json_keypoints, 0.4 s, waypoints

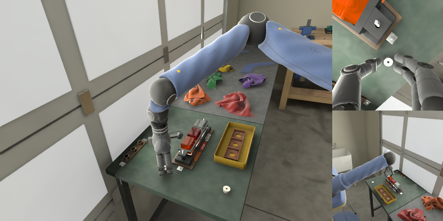R 780 39 827, -1 0 -100, -66 75 1, 32, tips 0 -28 177, 15 27 178, -15 27 178. Base. Camera 373 521 1465, 52 -68 -51, -82 -57 -9
{"arm": {"points": [781.4, 39.0, 946.8, 797.6, 19.7, 826.6, 763.0, 59.1, 827.1], "thumb": [0.0, -27.9, 177.1], "index": [15.2, 27.1, 178.4], "middle": [-15.2, 27.0, 178.4]}, "base": [0.0, 0.0, 0.000]}

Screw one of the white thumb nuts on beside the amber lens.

{"arm": {"points": [781.1, 39.0, 943.5, 791.5, 26.6, 823.3, 768.8, 52.5, 823.6], "thumb": [0.0, -18.2, 177.1], "index": [15.2, 17.5, 178.4], "middle": [-15.2, 17.4, 178.4]}}
